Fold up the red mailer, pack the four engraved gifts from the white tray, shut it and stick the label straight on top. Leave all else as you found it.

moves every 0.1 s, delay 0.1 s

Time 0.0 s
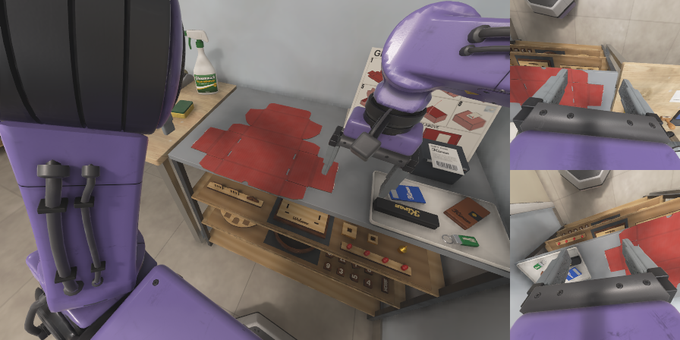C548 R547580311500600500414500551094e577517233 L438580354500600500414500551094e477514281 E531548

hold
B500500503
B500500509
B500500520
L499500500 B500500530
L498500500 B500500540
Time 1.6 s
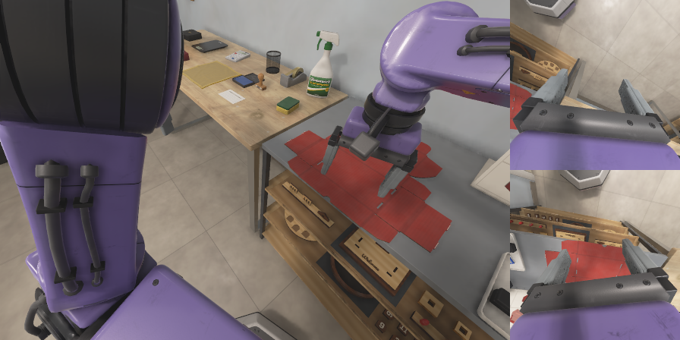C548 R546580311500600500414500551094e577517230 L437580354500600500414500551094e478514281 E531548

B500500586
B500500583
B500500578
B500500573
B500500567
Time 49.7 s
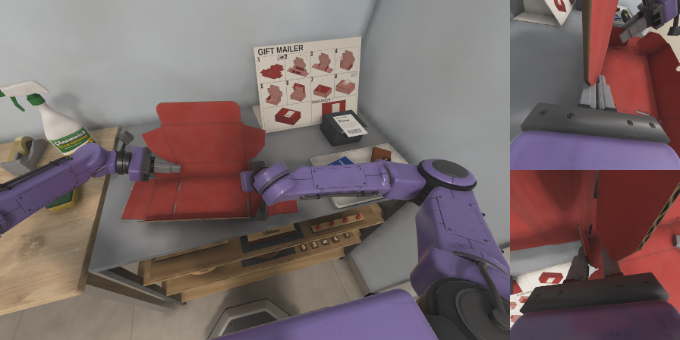C552 R494631346469569565406487469026e595592310 L441628352590537521521505402006e378581262 E488551

R498501489500505500500
R497501484500507500500
R497501482500509500500
R497501481499509500500
R497501481499509500500
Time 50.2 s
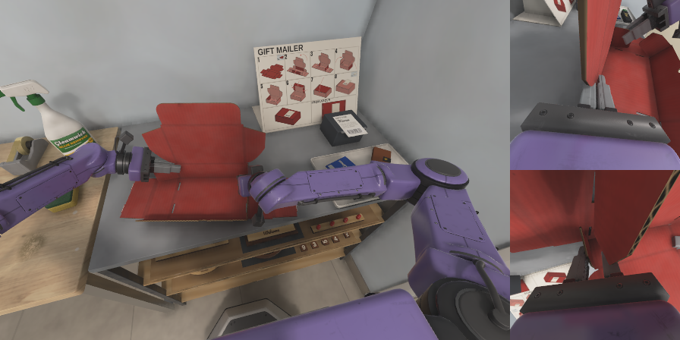C552 R494631342473569567404487474026e592593311 L441628352590538521520505402006e378581262 E488551

hold
R499501492
R500504497e496505500
R500508499e498506499
R500509504e500507498
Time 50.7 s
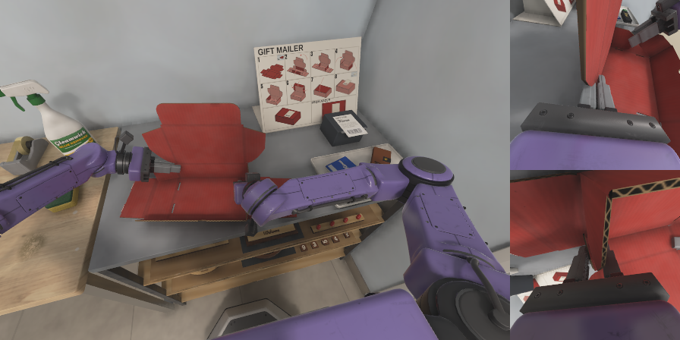C552 R493631337478570568402487482026e588594313 L441628352590538521520505402006e378581262 E488551

R499508509
R499506513
R499507515
R499507516
R499508517501500500500
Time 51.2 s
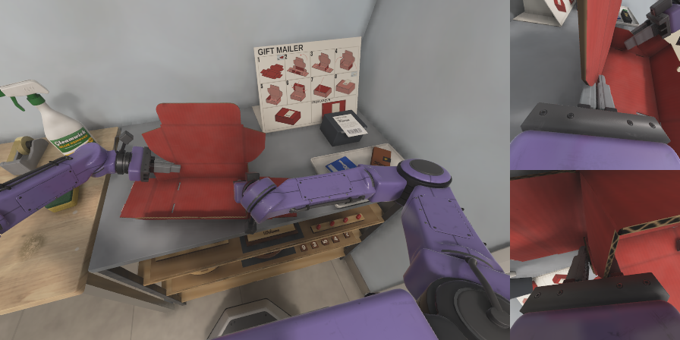C552 R493634340478570568402487482026e588595313 L441628352590538521521505402006e378581262 E488551

R499508516 L501500500502499500500
R500508515501500499493 L501500499503499500500
R502506511501503496500 L501499499504499500500
R505503508501507493494 L501499499
R507502504501509491500 L501499499503500500500
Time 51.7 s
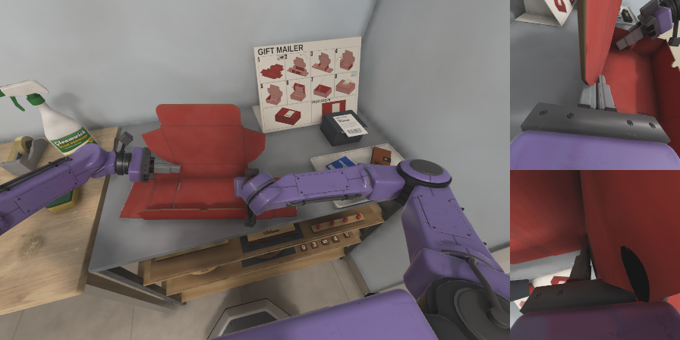C552 R493637346480570568402488483020e588595313 L441628351590537522521506402006e377581261 E488551

R507501502501510490500e480503507 L501500500
R506500501501508492500
hold
hold
hold
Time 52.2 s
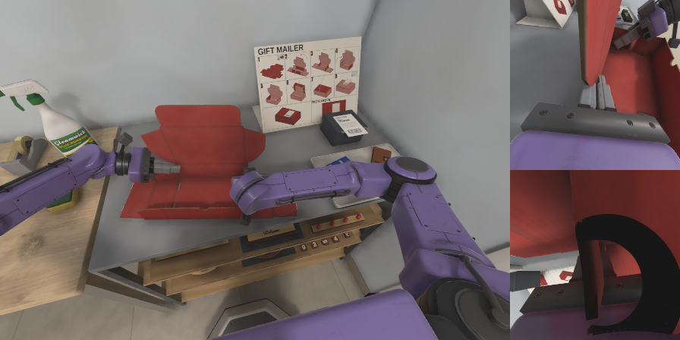C552 R495637347495571570400499493014e582596315 L441628351590537522521509403006e377581260 E488551

hold
R500501500501500500486
hold
hold
hold
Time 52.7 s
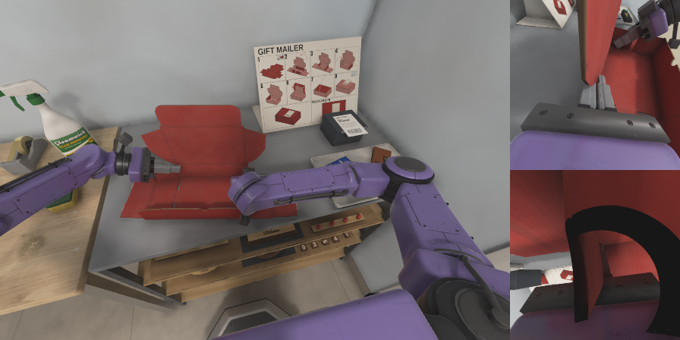C552 R495637347495571570400500494006e581596315 L442628351590537522521509403006e377581260 E488551

L500500500
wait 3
R501500501
R502501505500498500500
R502501510500496500500
R502501514500494500500
R502500516501493500500
R501500517501493500500
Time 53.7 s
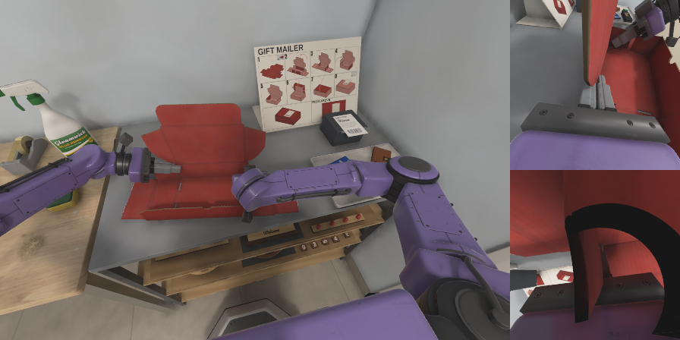C552 R495637349492571570401500489006e583595315 L442628351590537522521508403006e377581260 E488551

R500500517501493500500
R500500517501493500500
R500500516501493500500
R500500512
hold
